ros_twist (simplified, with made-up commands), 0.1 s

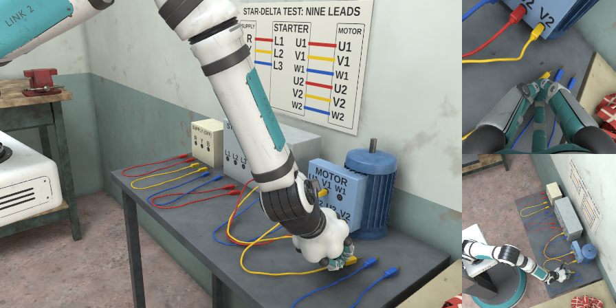R 570 -393 34, 67 -8 -74, -34 -92 -21, 1, tips 0 -7 149, 10 -4 150, 6 6 149, -5 9 150, -9 -1 150. Base. Camera -56 -674 493, 69 63 -35, 68 -74 0

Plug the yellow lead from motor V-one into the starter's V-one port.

twist: {linear: {x: 0.045, y: -0.001, z: 0.028}, angular: {x: -0.05, y: -0.04, z: -0.63}}
gripper: {position: 0.034}
thumb: {thumb_x: 0.000, thumb_y: -0.012, thumb_z: 0.009}
index: {index_x: 0.020, index_y: -0.005, index_z: 0.003}
middle: {middle_x: 0.014, middle_y: 0.022, middle_z: 0.002}
ring: {ring_x: -0.009, ring_y: 0.017, ring_z: -0.001}
little: {little_x: -0.030, little_y: -0.007, little_z: 0.010}
cmd_vel: {linear: {x: 0.000, y: 0.000}, angular: {z: 0.00}}
